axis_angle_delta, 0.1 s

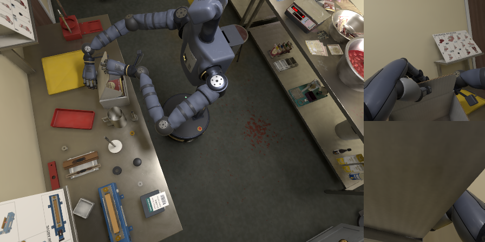R 676 -176 945, 14 22 -96, 27 93 25, 28, tips 16 25 124, 21 68 125, 4 68 125, -13 69 121, -27 70 109. L 554 -139 1168, 45 -64 -63, -76 10 -64, 0, tips 17 -40 125, 23 -53 126, 4 -52 124, -13 -50 122, -27 -50 110. Base. Camera 493 570 2062, -22 -27 -94, -92 36 11

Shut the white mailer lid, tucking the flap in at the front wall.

right position: -0.1 0.0 0.1; rotation: 0.41 -0.70 -0.58 0.2; gripper: 2.8; thumb: 0.1 0.0 0.0; index: 0.0 0.0 0.0; middle: 0.0 -0.1 0.0; little: 0.0 0.0 0.0
left position: -1.2 0.0 -1.0; rotation: -0.16 -0.99 0.00 7.6; thumb: 0.0 -3.0 -1.4; index: -0.4 1.6 -0.7; middle: 0.0 0.4 -0.3; ring: 0.1 0.5 -0.3; little: 0.0 0.2 -0.1
base: 0.0 0.0 0.0
